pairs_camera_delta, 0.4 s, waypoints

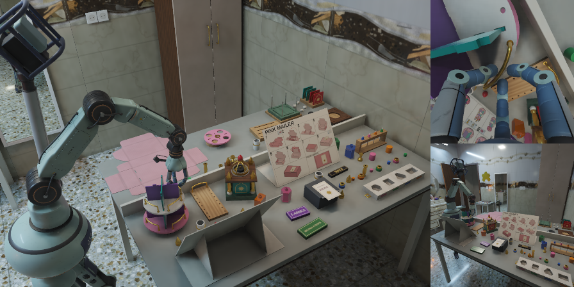R -176 180 1722, -4 87 50, 63 -36 69, 17, tips 0 -16 146, 14 8 146, -14 9 147. Base. Camera 1271, -4 -83 -56

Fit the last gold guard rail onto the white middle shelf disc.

position x=+7 y=-60 z=-38 rotation rx=+0.6 ry=-2.9 rz=-1.9 grip=+1 thumb thumb_x=+0 thumb_y=+0 thumb_z=+1 index index_x=+0 index_y=+0 index_z=+0 middle middle_x=+0 middle_y=+0 middle_z=+0 | base forward=+0 left=+0 turn_left=+0.0
